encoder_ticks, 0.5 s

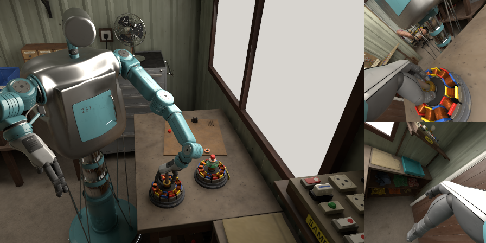R joints 59 65 -20 115 69 -99 31, 450 -374 438, 0 0 -100, 100 0 0, 96, tips 15 -12 123, 21 106 124, 4 106 125. L joints 67 3 -82 27 105 -88 -121, 469 83 81, 0 0 -100, 76 65 0, 28, tips 17 -26 124, 24 -69 125, 7 -69 125. Torso joints 409. Base. Camera 1038 -567 960, -51 67 -54, 79 62 2
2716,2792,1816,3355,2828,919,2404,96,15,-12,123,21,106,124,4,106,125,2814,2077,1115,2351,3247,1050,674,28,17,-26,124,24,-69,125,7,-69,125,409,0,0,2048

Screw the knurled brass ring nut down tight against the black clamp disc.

2716,2792,1816,3353,2828,920,2403,96,15,-12,123,21,106,124,4,106,125,2820,2050,1114,2304,3242,1034,638,13,15,-35,122,23,-64,124,7,-64,124,409,0,0,2048
